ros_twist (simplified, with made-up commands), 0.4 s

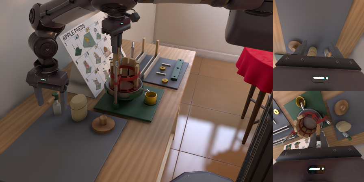R 513 18 256, 0 0 -100, 21 98 0, 11. L 602 301 153, 0 0 -100, 99 17 0, 74. Base. Camera 99 827 663, 31 -78 -55, -92 -40 5

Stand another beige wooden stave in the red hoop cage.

right_twist: {linear: {x: 0.000, y: -0.001, z: -0.012}, angular: {x: 0.00, y: 0.01, z: 0.01}}
right_gripper: {position: 0.008}
left_twist: {linear: {x: 0.000, y: 0.000, z: 0.000}, angular: {x: 0.00, y: 0.00, z: 0.00}}
left_gripper: {position: 0.074}
cmd_vel: {linear: {x: 0.000, y: 0.000}, angular: {z: 0.000}}
